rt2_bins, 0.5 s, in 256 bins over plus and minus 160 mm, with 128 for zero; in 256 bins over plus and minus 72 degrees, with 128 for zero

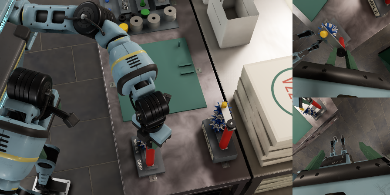R 336 -145 403, 0 0 -100, 0 -100 0, 110. L 563 -10 175, 0 1 -100, 86 -52 -1, 27. Base. Camera 658 -548 1334, -10 51 -86, 98 21 0

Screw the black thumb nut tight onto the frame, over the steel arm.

0 128 128 128 128 128 128 0 129 128 128 127 128 25 255 128 128 128
